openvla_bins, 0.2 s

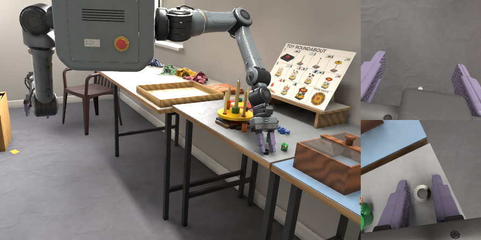R 328 112 1201, 8 97 -22, -97 3 -23, 32. L -755 -30 1689, -16 85 51, 99 12 12, 94. Base. Camera 1300, 4 -95 -32

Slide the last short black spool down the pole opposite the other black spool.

128 128 128 128 128 128 3 128 128 128 128 128 128 255 128 128 128
